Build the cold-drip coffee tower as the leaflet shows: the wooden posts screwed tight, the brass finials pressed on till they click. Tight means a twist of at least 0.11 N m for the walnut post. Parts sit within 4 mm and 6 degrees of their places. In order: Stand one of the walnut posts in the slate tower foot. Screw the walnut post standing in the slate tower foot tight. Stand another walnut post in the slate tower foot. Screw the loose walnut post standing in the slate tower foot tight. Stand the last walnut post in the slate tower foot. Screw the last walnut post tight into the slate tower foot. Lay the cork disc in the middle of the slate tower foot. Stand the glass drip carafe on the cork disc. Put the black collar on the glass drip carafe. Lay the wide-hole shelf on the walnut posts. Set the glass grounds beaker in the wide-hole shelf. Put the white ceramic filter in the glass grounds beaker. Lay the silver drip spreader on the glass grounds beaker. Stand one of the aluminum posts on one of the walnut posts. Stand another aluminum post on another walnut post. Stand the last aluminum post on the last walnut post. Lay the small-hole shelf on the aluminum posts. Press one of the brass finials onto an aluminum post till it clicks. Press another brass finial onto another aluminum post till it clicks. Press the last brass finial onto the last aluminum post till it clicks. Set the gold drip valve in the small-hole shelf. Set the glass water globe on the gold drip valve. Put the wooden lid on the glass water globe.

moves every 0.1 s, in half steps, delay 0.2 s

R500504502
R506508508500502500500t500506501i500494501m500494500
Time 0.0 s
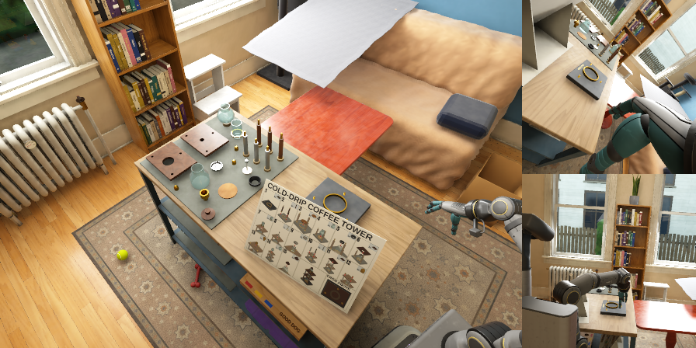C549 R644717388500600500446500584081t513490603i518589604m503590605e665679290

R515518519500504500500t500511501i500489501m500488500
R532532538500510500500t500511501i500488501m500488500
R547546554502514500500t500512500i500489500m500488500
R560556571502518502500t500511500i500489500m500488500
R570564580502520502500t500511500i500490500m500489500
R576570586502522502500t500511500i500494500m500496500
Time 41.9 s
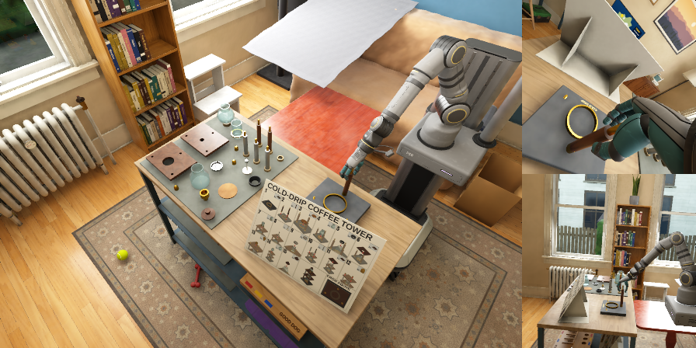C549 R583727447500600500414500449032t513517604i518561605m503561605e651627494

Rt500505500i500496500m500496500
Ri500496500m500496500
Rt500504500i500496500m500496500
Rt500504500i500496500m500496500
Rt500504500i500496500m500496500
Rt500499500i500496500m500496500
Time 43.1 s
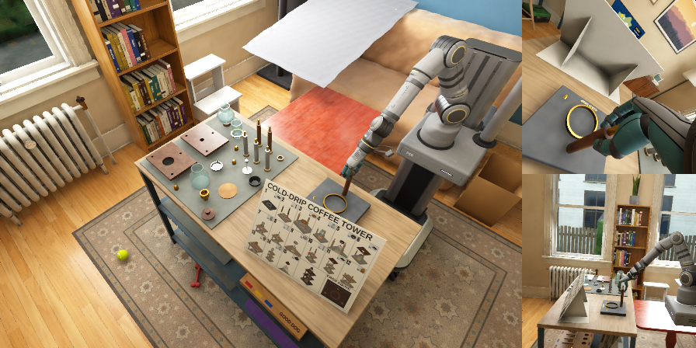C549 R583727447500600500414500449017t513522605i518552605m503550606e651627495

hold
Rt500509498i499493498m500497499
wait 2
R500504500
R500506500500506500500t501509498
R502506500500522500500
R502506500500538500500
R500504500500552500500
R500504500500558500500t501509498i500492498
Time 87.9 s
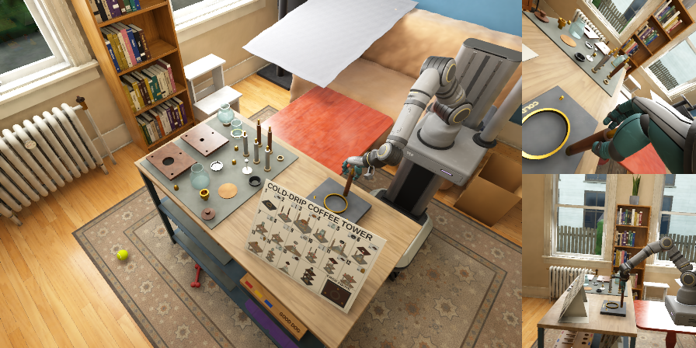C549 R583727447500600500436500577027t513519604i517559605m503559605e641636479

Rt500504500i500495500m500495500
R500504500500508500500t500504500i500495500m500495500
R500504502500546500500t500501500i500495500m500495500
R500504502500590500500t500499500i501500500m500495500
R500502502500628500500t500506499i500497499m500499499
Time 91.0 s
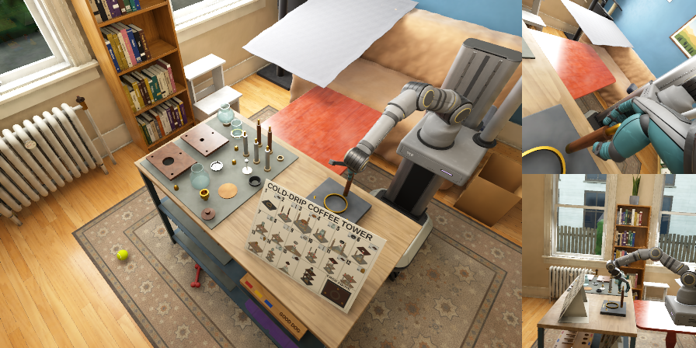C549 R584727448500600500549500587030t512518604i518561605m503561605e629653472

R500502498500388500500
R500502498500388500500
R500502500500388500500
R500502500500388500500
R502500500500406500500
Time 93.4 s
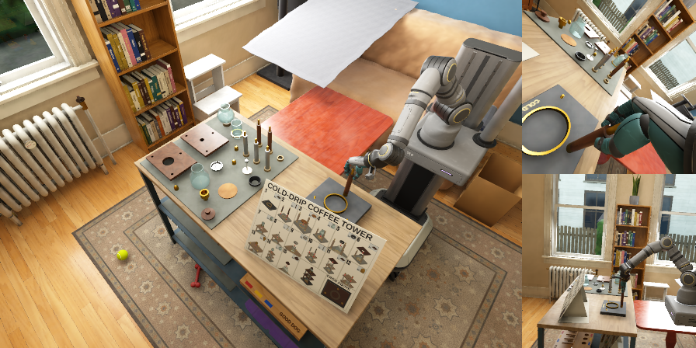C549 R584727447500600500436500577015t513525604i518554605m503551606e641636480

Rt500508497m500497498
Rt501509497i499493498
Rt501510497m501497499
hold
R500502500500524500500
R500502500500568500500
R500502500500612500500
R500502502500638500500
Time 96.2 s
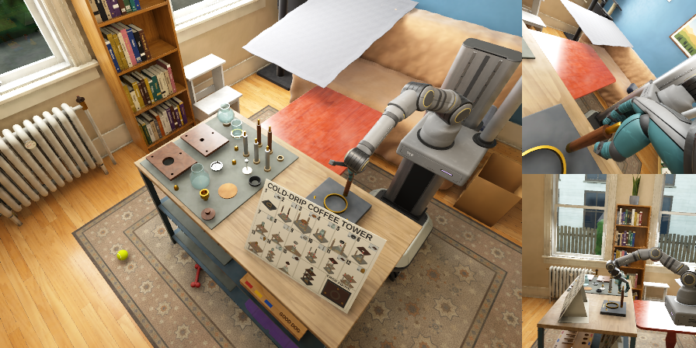C549 R584727447500600500552500585030t511518604i517561606m504560605e629655472

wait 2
R500502500500494500500
R500502500500466500500
R498502500500432500500
R498502500500404500500
R500502500500392500500
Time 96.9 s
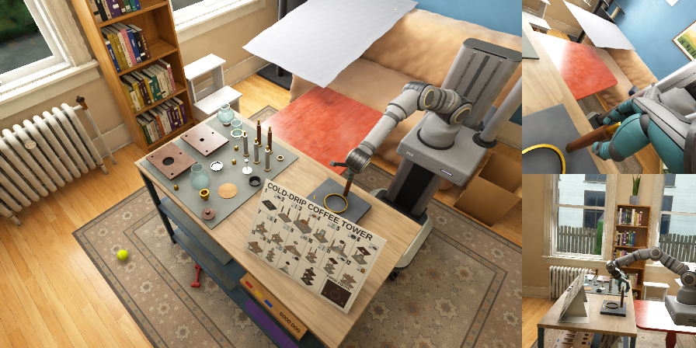C549 R584727447500600500540500592031t513518604i517561606m504561605e630653472

R500502500500388500500
R500502500500388500500
R500502500500388500500
R500502500502394500500
R500502500502422500500
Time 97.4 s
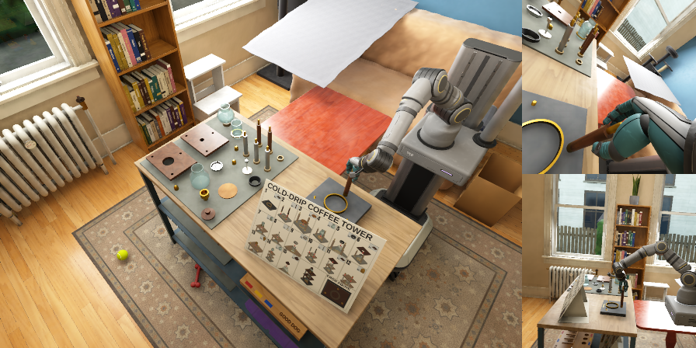C549 R584727447500600500466500594031t513518604i517561606m504561605e637641476

R500502500500456500500
R500502500500482500500
hold
hold
hold
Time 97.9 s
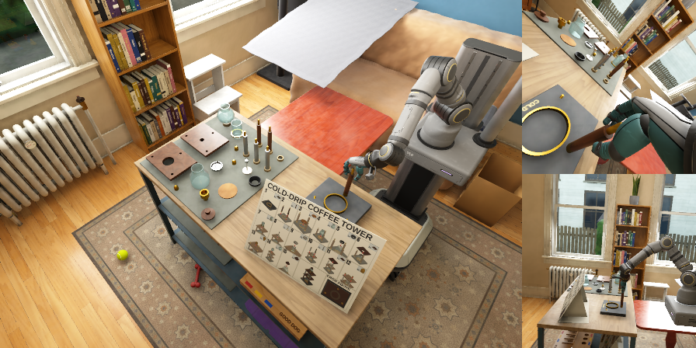C549 R584727447500600500436500577031t513518604i517561606m504561605e641636479

hold
Rt500505500i500494500m500496500
hold
Rt500505500i500494499m500496500
Rt500504500i500493499m500496500
Rt500504500i500494500m500496500
Rt500504500i500501500m500496500
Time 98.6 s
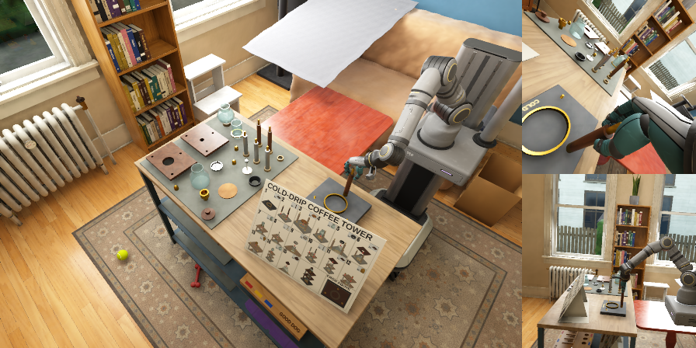C549 R584727447500600500436500577020t513523604i517554605m504556605e641636479

Rt500502500m500496500
Rt500499500m500496500
Rt500501500i500499500m499500500
Rt500507498i500495499m500499499
Rt501511497i500493498m500498498
Rt501509498m500498499
R498502500t501509497i500494498m500497499
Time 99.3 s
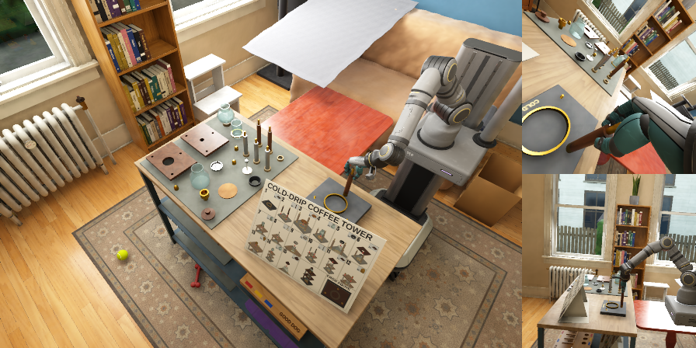C549 R584727447500600500436500577014t513526604i518553605m503552605e641636479

Rt501510497i500493498
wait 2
R498502500500526500500t501510497
R500502502500570500500
R500502500500612500500
R500502500500638500500
R500502500500646500500t504512497i499493498m500497499
R502502500500650500500t505513496m500496498
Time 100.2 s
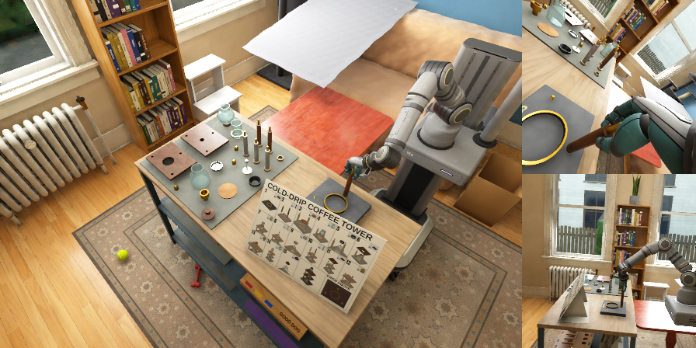C549 R584727447500600500468500595013t510527604i519553605m503552605e636643475

R502502500500626498500t506514495i498491497m500495498
R502502500500582498500t506515495
Ri499490496m501497499
Rt508514496i499489497
hold
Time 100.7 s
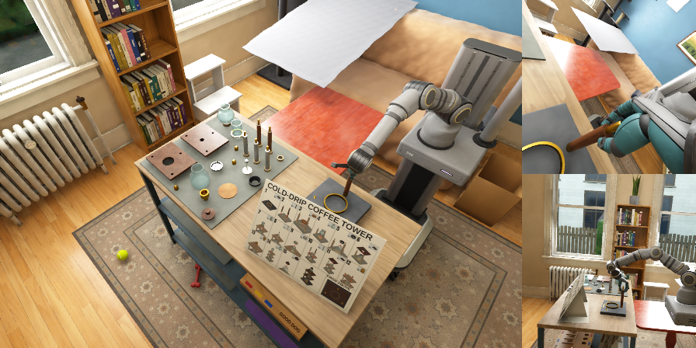C549 R585727447500600500550500587011t509528603i518553605m503549604e629655472

hold
Rt506511497i499491497m500499500
Rt502504499i500497499m500499500
Rt500499500i500501500m500501500
Rt500499500i500501500
Rt501498500i500502500m500502500
Rt501498500i500502500m500503500
Rt501494500i500506500m500507500
Rt502493500m500509501
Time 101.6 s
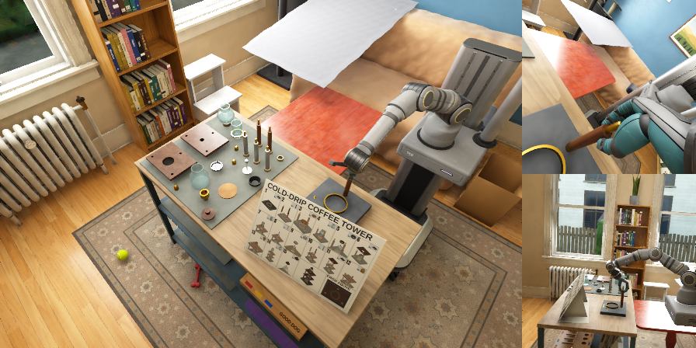C549 R585727447500600500552500585017t509525604i518556605m504552604e628655472

Rt502494500
hold
Rt502499501
hold
Rt501500500
hold
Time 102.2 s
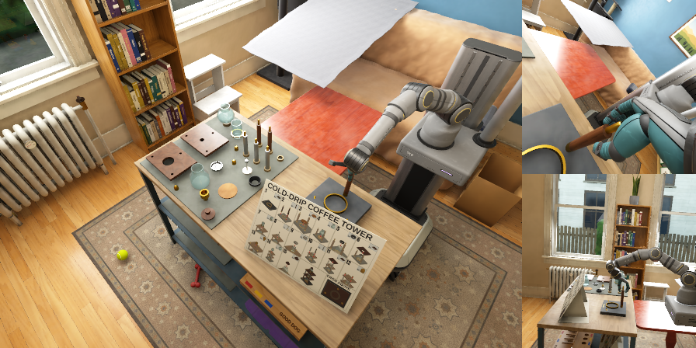C549 R584727447500600500552500585030t513518605i518561606m504560605e628655472

R500502500500494500500
R500502500500466500500
R500502500500432500500
R500502500500404500500
R500502500500392500500
R498502502500388500500
R498502502500388500500
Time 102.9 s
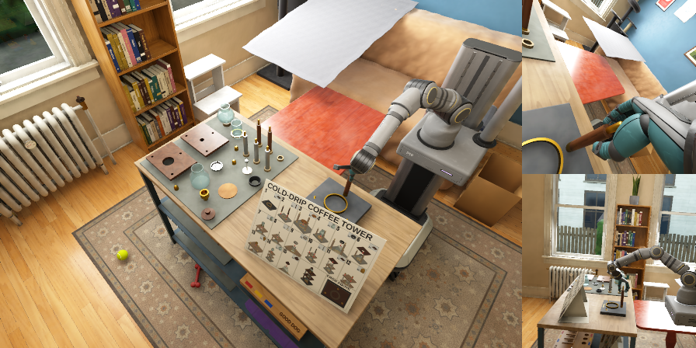C549 R584727447500600500519500598030t513518604i518561606m504561605e632648473

R500502500500388500500
R500502500500392500500
R502502498500422500500
R500502500500456500500
R500502500
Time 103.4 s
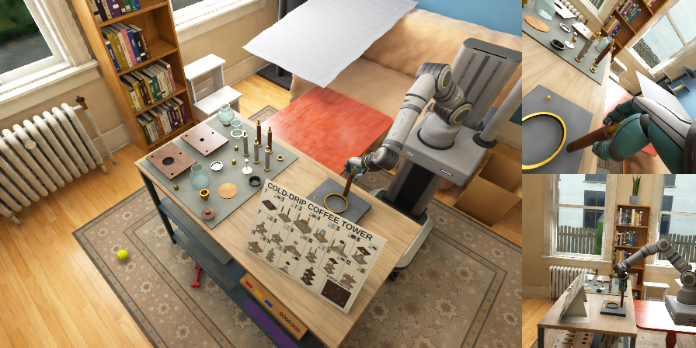C549 R584727447500600500446500584030t513518604i518561606m504561605e640637479

hold
hold
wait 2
Rt500504500i500494500m500495500
R498502500
Rt500504500i500494500
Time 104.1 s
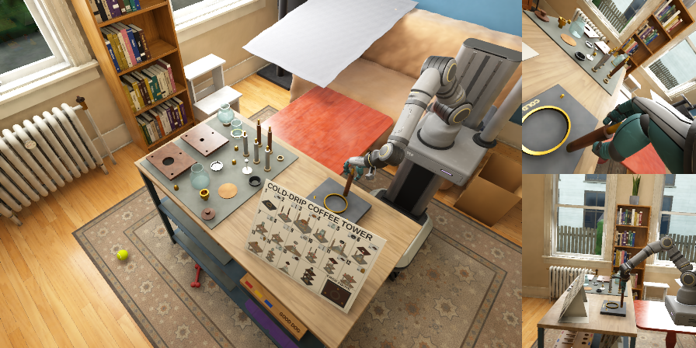C549 R584727447500600500436500577029t513518604i518560606m504560605e641636479

Rt500504500i500494500m500495500
Ri500494500m500495500
Rt500504500i500494500
Ri500499499m500495500
Rt500501500i500496499m500499500
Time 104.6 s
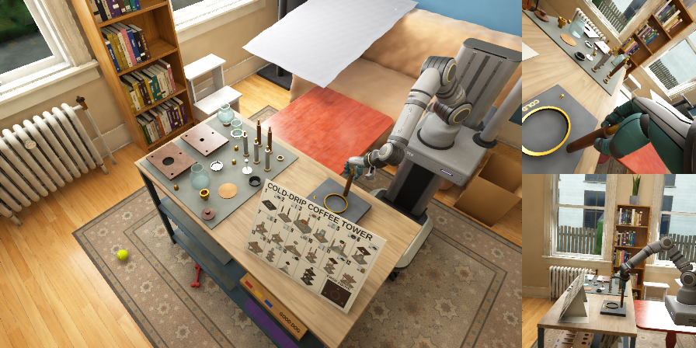C549 R584727447500600500436500577016t513524604i518552606m504552605e641636479

Rt501507498i499492497m500498499
Rt501511497i499489497m500497498
Ri499490497
Rt501511497i500489497m500496498
Rt501512496m500495498
Rt501514496i499488496
R500502500500524500500t501515495i498487495m500495498
R500502500500568500500
R500502500500610500500
R502502502500638500500t503515495m500494498
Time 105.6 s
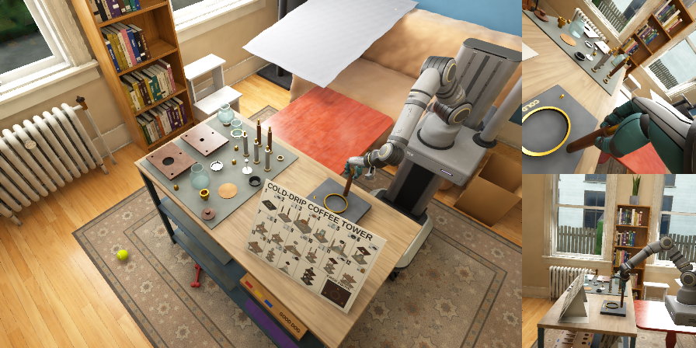C549 R584727447500600500440500580013t512526604i518551606m503551605e640637478

R504502500500648500500
R508502500502652500500
R510502499502626498500t506515496i499490497m501492497
R510502497502582498500m501490496
R508502494500540498500t500512496i500494498m501489495
